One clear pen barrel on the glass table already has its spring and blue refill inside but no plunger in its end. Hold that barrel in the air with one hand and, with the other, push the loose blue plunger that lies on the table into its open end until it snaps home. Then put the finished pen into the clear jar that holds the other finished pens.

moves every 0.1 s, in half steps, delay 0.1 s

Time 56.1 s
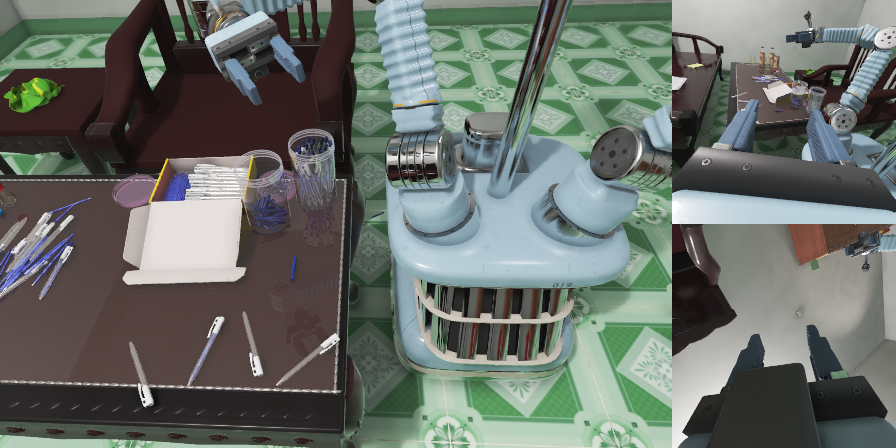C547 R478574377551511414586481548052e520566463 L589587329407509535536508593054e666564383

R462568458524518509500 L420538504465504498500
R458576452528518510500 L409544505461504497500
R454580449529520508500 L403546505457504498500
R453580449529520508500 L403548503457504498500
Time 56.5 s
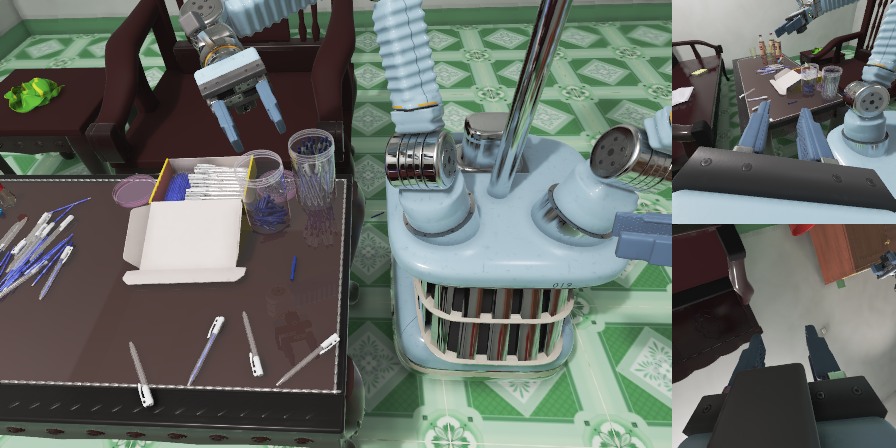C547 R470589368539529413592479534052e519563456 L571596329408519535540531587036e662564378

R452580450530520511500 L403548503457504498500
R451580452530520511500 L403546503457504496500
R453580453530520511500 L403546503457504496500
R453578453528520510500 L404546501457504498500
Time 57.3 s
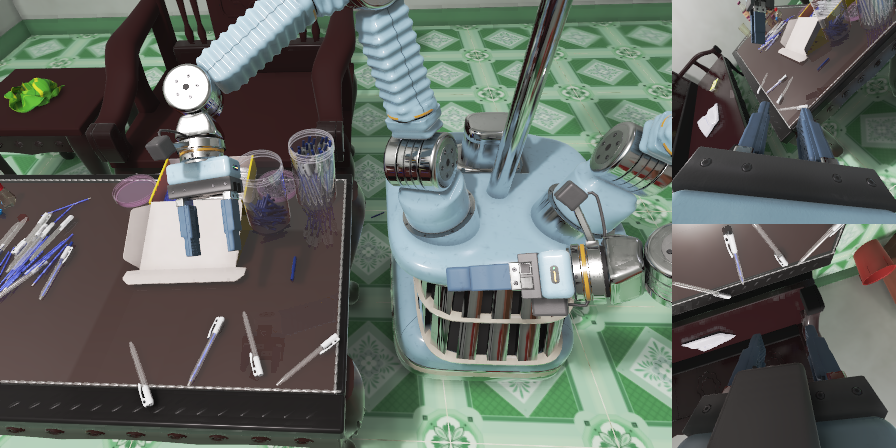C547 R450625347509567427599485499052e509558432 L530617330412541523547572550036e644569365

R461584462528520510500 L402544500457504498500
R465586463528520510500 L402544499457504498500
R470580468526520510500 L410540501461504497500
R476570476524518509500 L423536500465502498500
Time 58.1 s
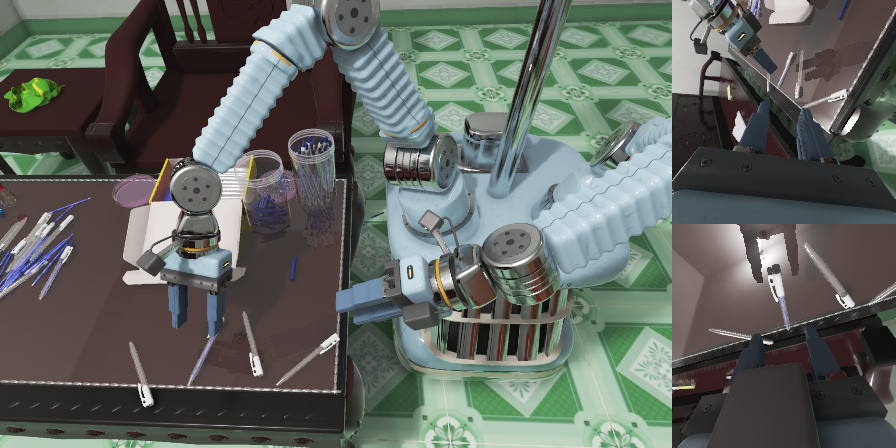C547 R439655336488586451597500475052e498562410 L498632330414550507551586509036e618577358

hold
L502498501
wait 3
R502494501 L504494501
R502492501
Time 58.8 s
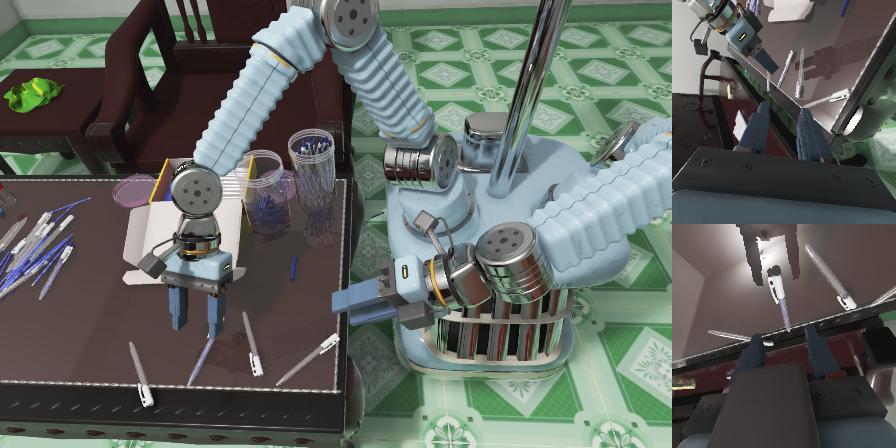C547 R439655336488586451597500475052e497562410 L497633330414551506551585509036e617577358

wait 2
R501496502
hold
R502498501502500501474
R502510499
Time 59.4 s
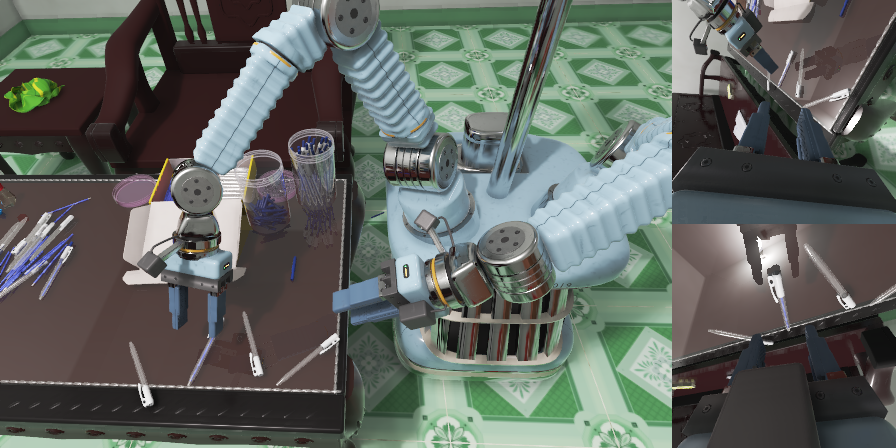C547 R439655336488586451597500475052e498562410 L497632330414551506551585509036e617577358

R504524495500502500500
R504536495
R504542493500502500500
R502536494
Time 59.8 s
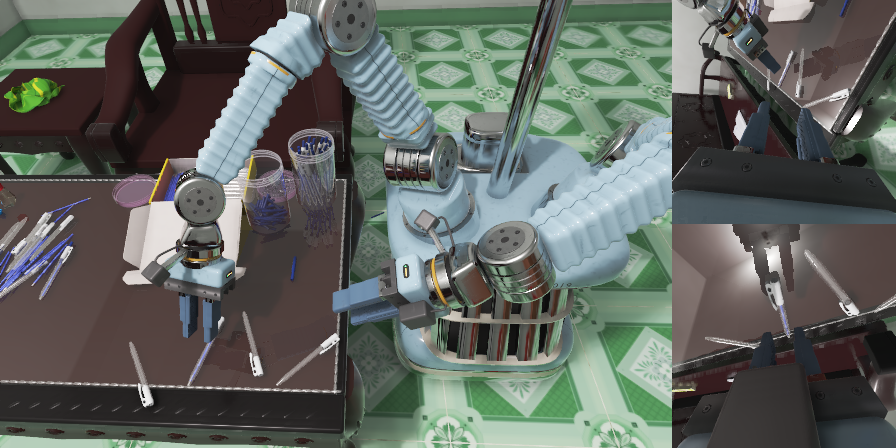C547 R439660335488587452597500475026e496563407 L497632330414551506551585509036e617577358

R501528496
R501516496
R501510496
hold
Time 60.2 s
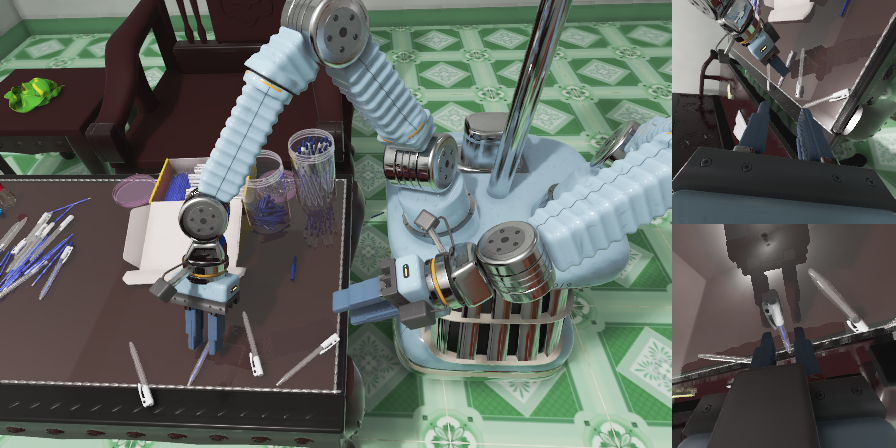C547 R439667333487587452597500474026e494565404 L497632330414551506551585509036e617577358

hold
R502498501500500500474
hold
hold
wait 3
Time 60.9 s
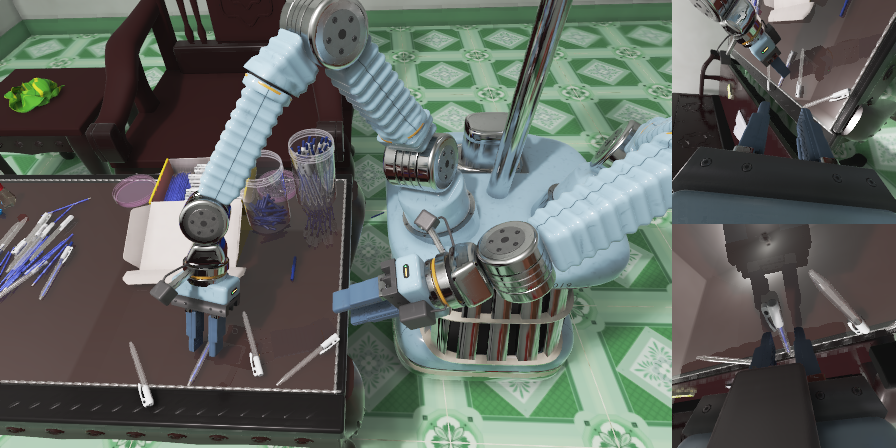C547 R439667333487587452597500474026e493565403 L497632330414551506551585509036e617577358

hold
R502498501
R502496501
R502484501 L493500502
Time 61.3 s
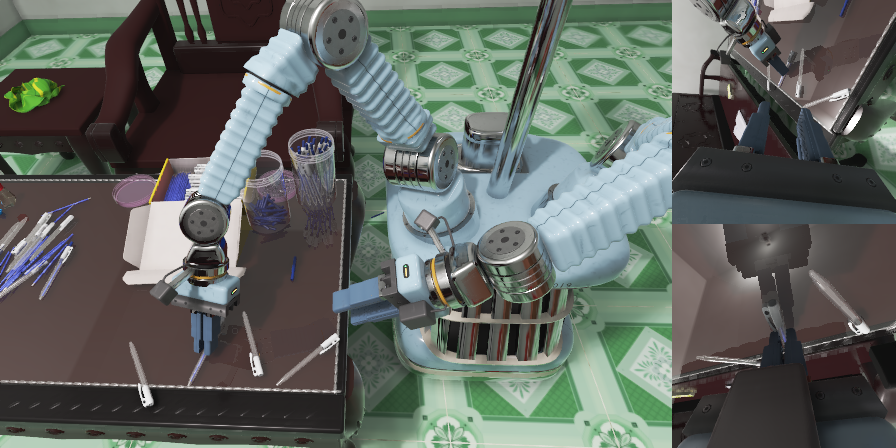C547 R439667333487587452597500474008e493565403 L497632330414551506551585509036e617577358

R506466502 L484506504
R517448505499492502500 L474512505
R534440506499480502500 L466518503
R553444511499470504500 L458522502498500501500
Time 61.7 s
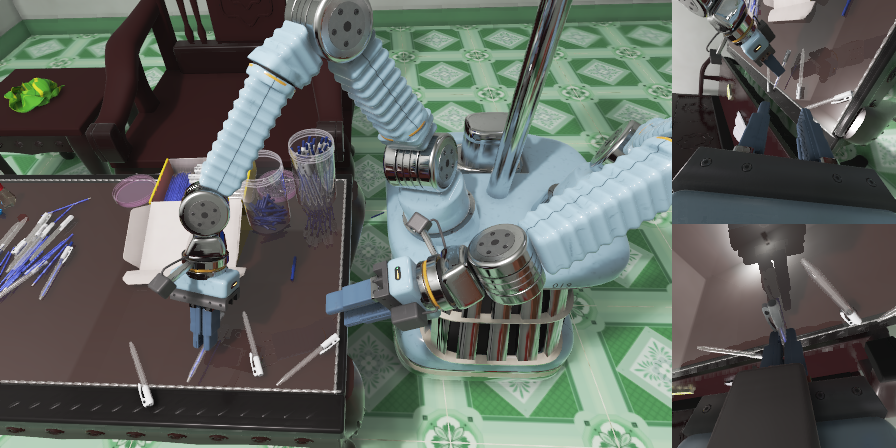C547 R441662333488587452597500476008e496564407 L494634330414551506551585509036e614578358

R571450514497466503500 L453526503
R582460518498466501500 L450524506
R587468517498464501500 L449526504
R578476517498466501500 L451526504
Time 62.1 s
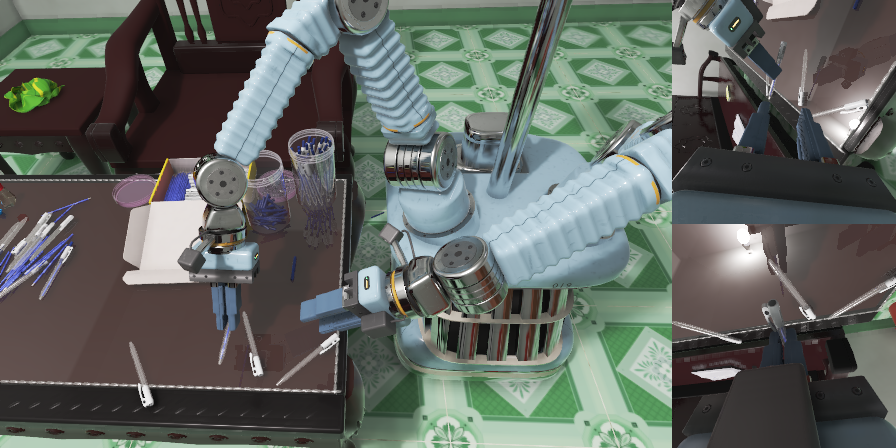C547 R454652336497586449600502498008e502560417 L484640331414551506551586508036e605584356

R568480516498472501500 L453526505
R551482511498480499500 L455524504
R533484508500486500500 L462520503
R517488505500492500500 L472514502
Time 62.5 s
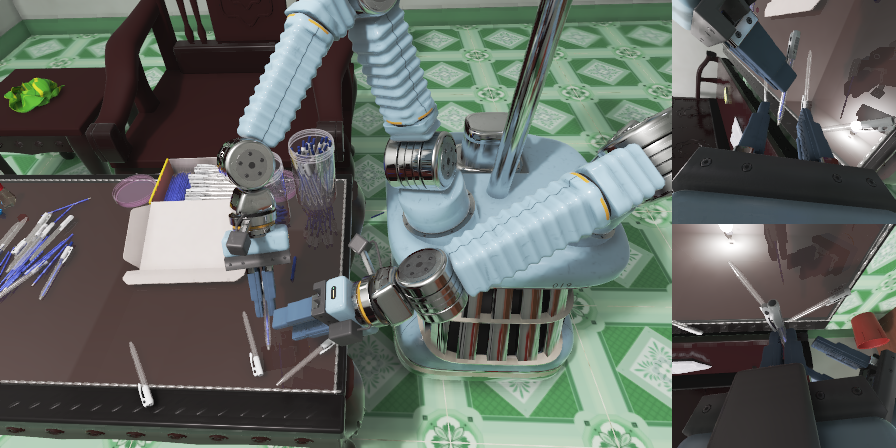C547 R468648339506585447598504518008e506558426 L474646331414551506551586508036e595591357

L482506503
hold
L499498502
hold
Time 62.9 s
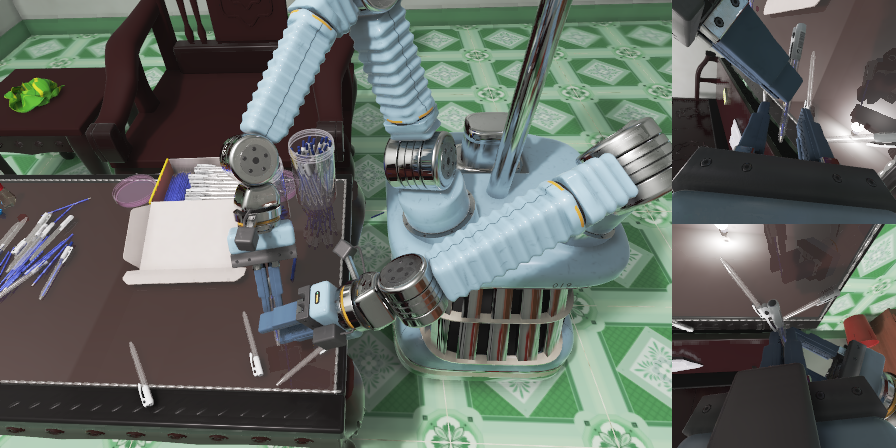C547 R470647340508585448598504521008e507558427 L470648332414551506551586508036e591594357

hold
L502498501500500500464
hold
hold
hold
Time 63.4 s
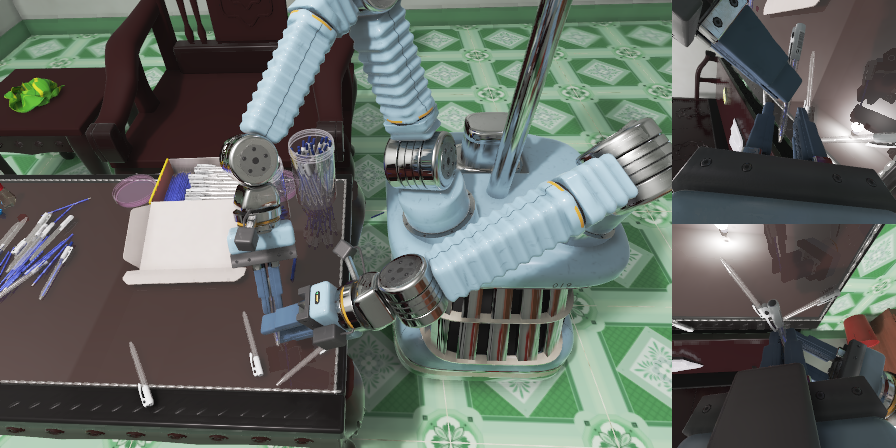C547 R470647340508585448598504521008e507558427 L470649332414551506551586508019e591594357

hold
R502496501
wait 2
R502496501500500500518
hold
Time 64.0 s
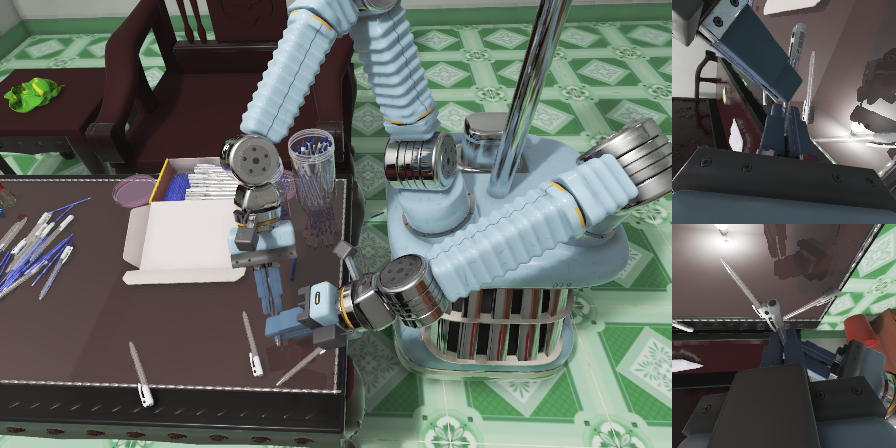C547 R470647339508585448598504521008e507558427 L470648331414551506551586508008e591594357

hold
hold
R500492506
R501478519
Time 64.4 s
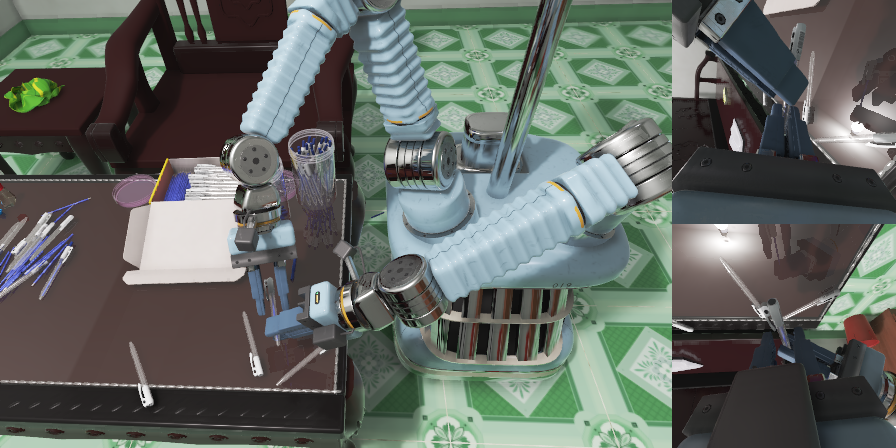C547 R470647339508585448598504521026e507558427 L470649332414551506551586508008e591594357

R499470539506502502500
R502472559516506501500
R503484576525512501500 L502496501500498500500
R505496591531514501500 L506496500501496498500
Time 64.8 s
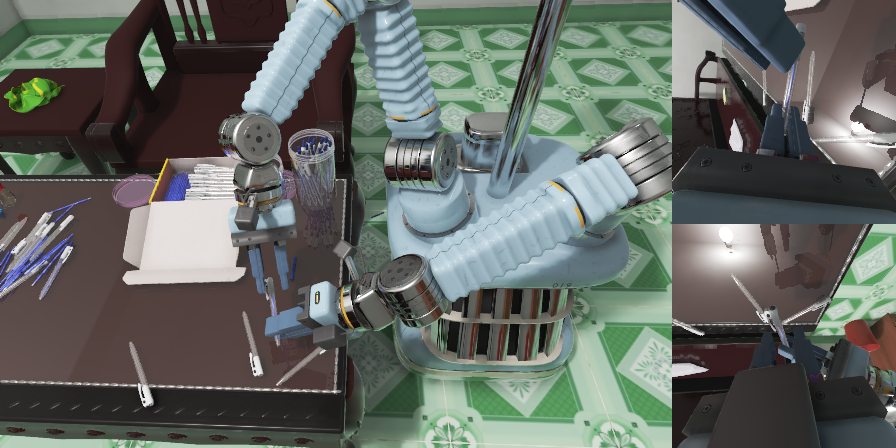C547 R470642349506589454598503519026e511557432 L470649332414551506551586508008e591594357

R507510598535514500500 L512496501499494496500
R509524598537516501500 L518498501500490494500
R509538596539516501500 L523498500498486491500
R510548588537516501500 L527500502499484489500
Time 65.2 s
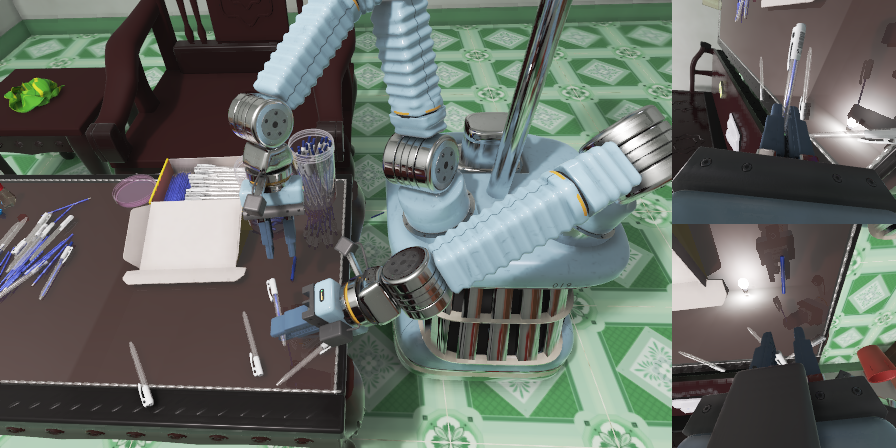C547 R471646368502597476600500508026e519556437 L472649331416554501553584511008e592591359

R507556575535514502500 L527500502499484489500
R506558556531512501500 L523500500500486492500
R506552537523508500500 L519498499500488494500
R503540520512504501500 L515498500499492496500
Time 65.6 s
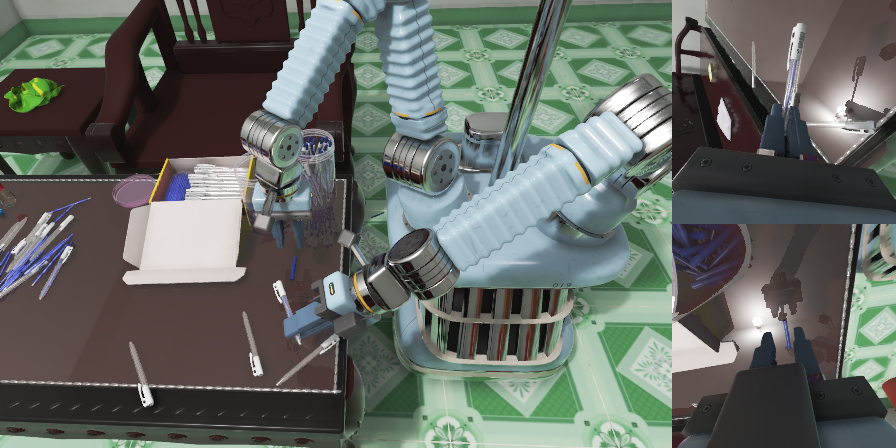C547 R473658382501600500600499498026e519555433 L477649331420559492557580517008e592584365

R502526509 L510496501499494498500
R501512502
hold
hold
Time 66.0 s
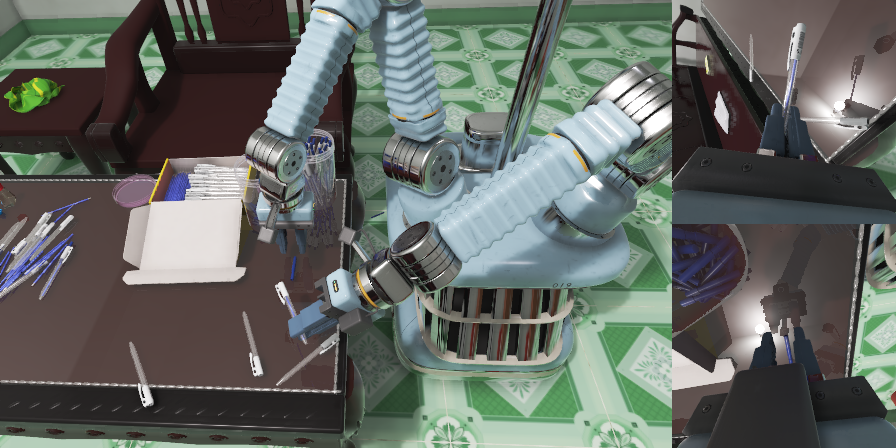C547 R473663384500600503600500497026e516556429 L479649331421560489558579518008e592582368

hold
R501506502
R503516505500502500500
R505520506
R503518503
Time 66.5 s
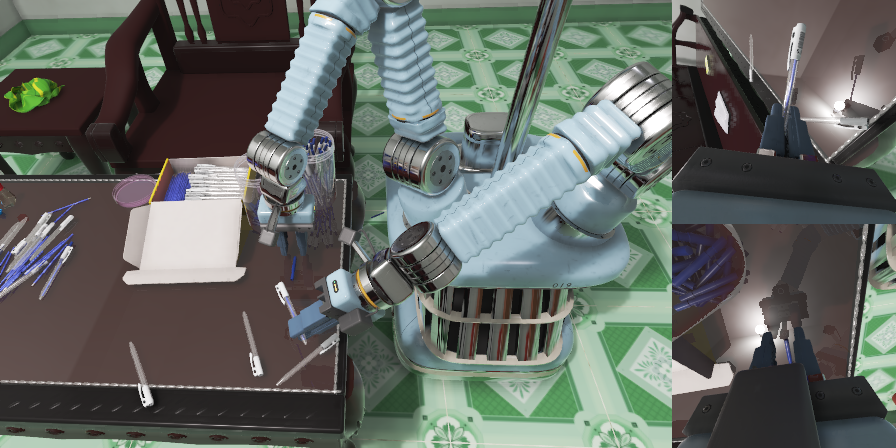C547 R473666385500600503600500497026e515556428 L479649331421560489558579518008e592582368

R501512502
R499506502
hold
R502498501
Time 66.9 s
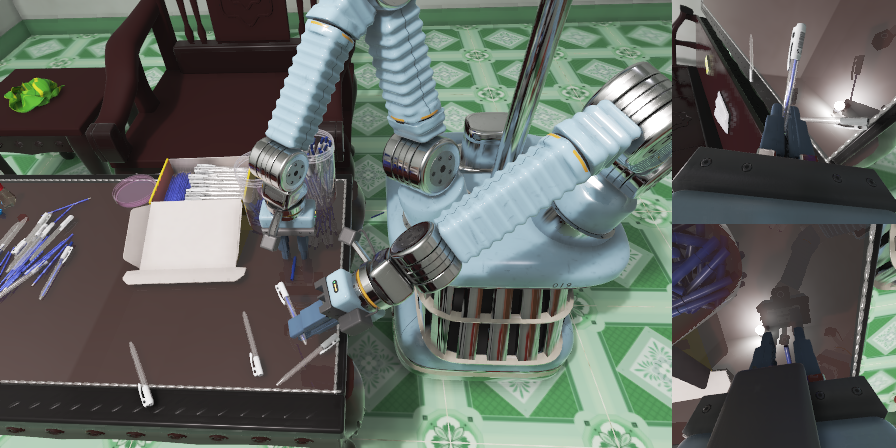C547 R473669385500600503600500496026e513556427 L479649331421560489558579518008e592582368

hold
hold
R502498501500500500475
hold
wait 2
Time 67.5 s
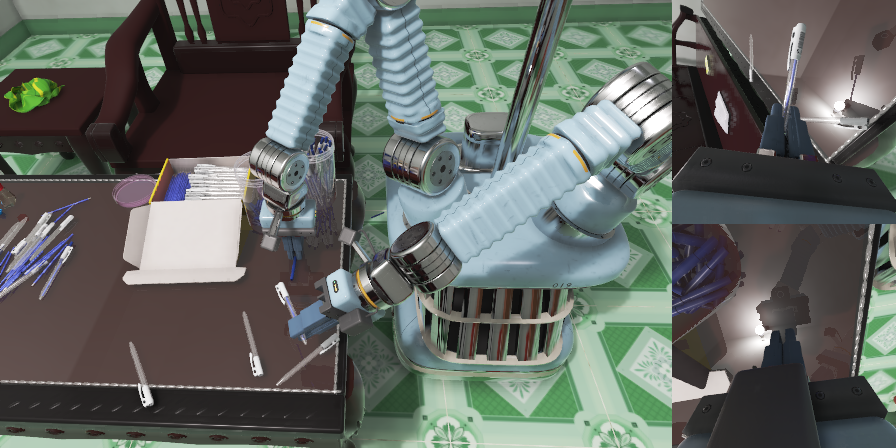C547 R473669385500600503600500496005e513556427 L479649331421560489558579518008e592582368

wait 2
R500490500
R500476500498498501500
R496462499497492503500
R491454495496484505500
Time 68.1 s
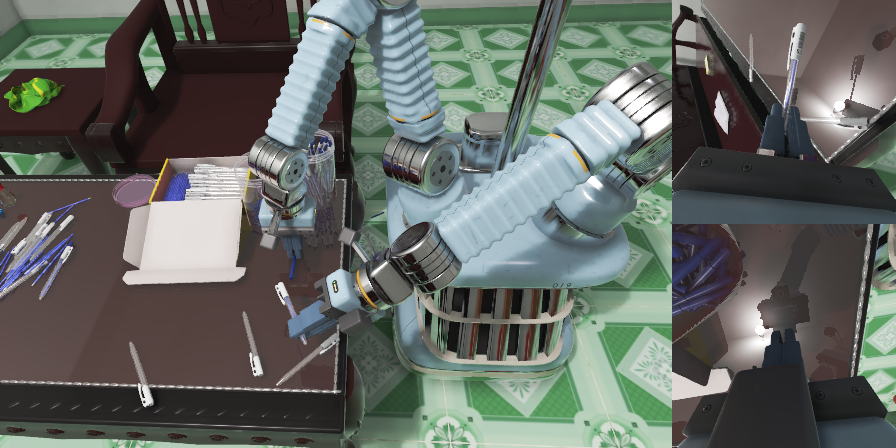C547 R473667385500600503600500497005e515556428 L478649331421560489558579518008e592582368

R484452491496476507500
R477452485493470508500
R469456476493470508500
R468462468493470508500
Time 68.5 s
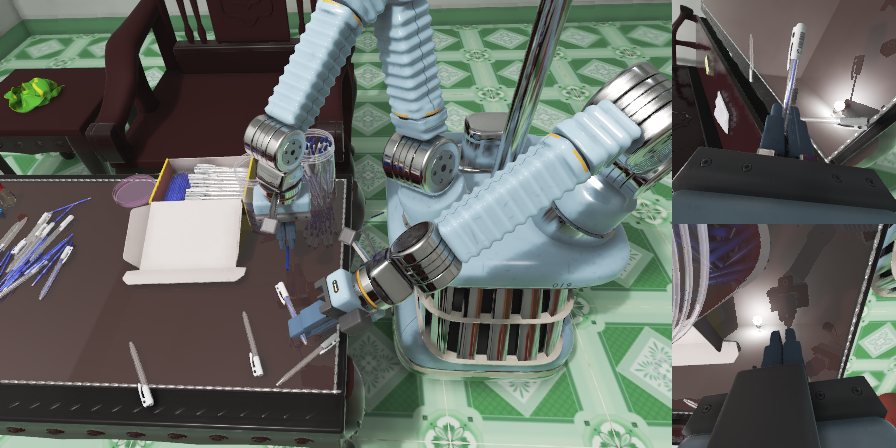C547 R470658383495600499599505513006e519556433 L479649331421560489558579518008e592582368

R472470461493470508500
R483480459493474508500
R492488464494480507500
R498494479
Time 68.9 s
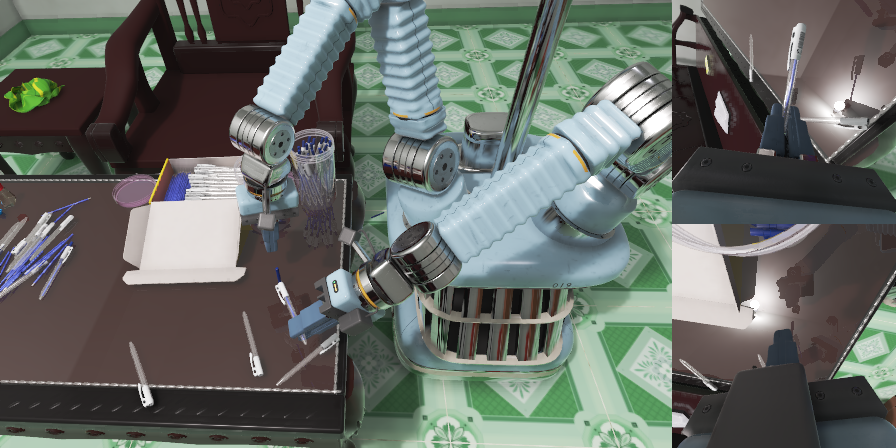C547 R464652375490599493594512533000e517556432 L479649331421560489558579518008e592582368

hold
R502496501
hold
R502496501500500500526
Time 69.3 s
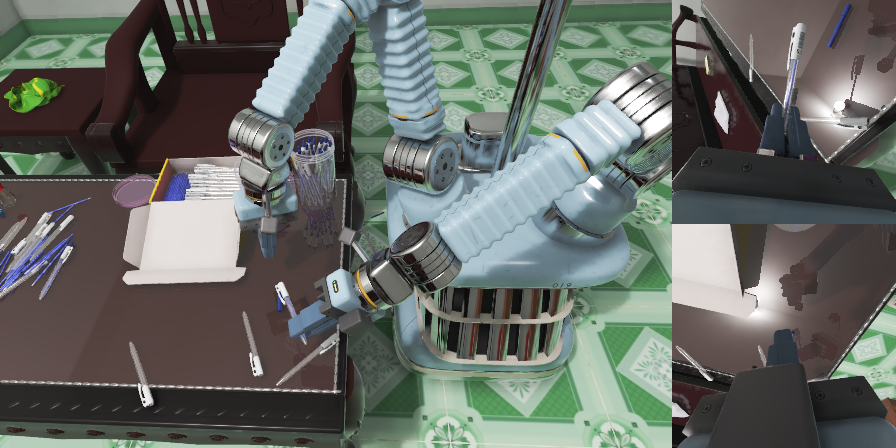C547 R463652372489599491592513537000e516556432 L479649331421560489558579518008e592582368

hold
hold
hold
hold
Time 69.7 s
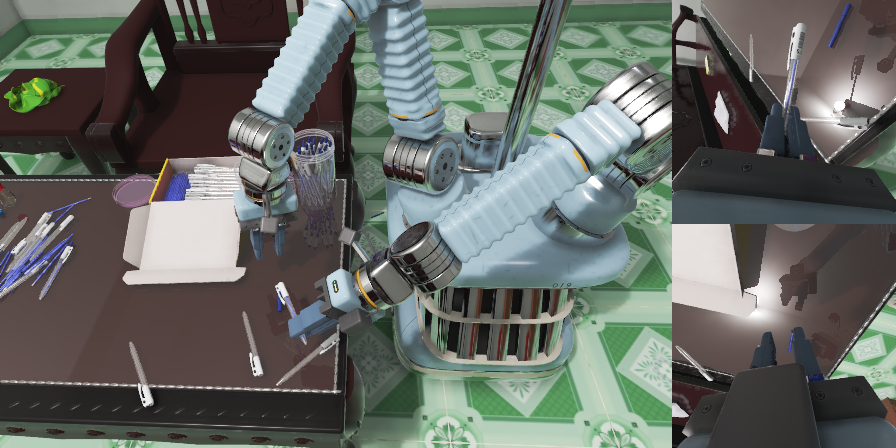C547 R464651372489599491592513537026e516556432 L479649331421560489558579518008e592582368

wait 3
R501498498500490500500 L508496500504498499500
R502500494501480502500 L515496500509494498500
R503500490501468502500 L523494500515490498500
R505500489501460502500 L529494502518486497500
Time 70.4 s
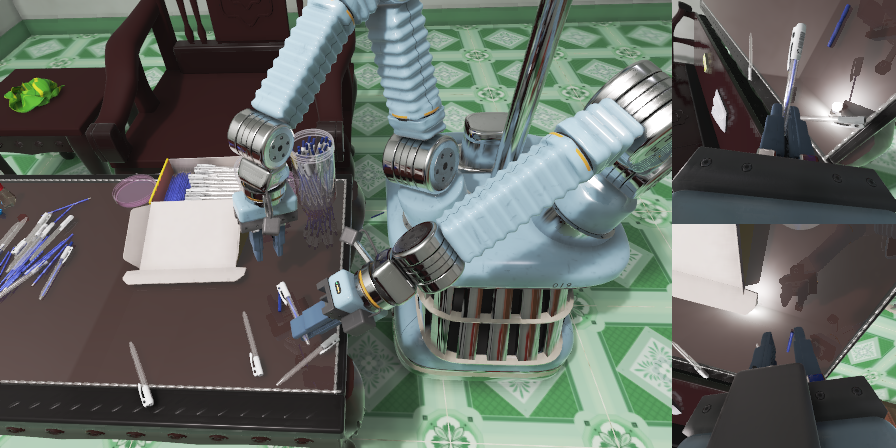C547 R463652371490599491589514543026e515556431 L480649331421561489558578522008e593581369

R505498485501452502500 L534494504522484496500
R505498483503446503500 L537496509524482497500
R505496483503444503500 L538496511526482495500
R505496483503444503500 L538496513526482495500
